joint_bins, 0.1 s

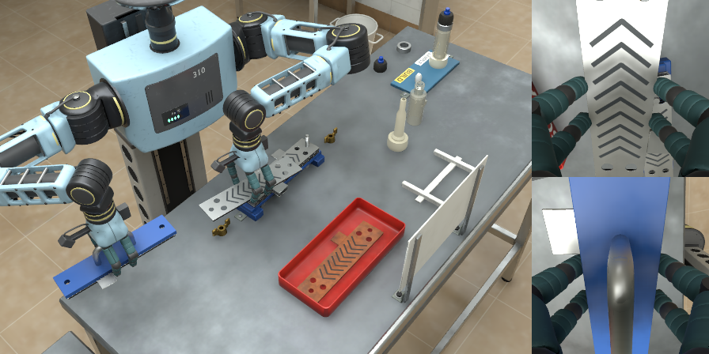R joints 90 90 -75 131 -80 102 42, 342 -341 138, -1 1 -100, -100 0 1, 51, tips 18 -33 130, 19 34 131, -19 34 131, -19 -33 131. L joints 104 21 -91 113 -77 89 -89, 356 -5 131, 0 0 -100, -100 1 0, 52, tips 18 34 131, 19 -34 131, -19 -34 131, -19 34 131. Torso joints 681. Base. Camera 1177 -539 1162, -57 40 -72, 61 79 -5

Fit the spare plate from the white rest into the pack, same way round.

128 129 128 127 127 127 126 82 128 128 128 128 128 128 128 128 128 128 128 128 128 126 128 126 128 128 128 84 128 128 128 128 128 128 128 128 128 128 128 128 128 119 139 137
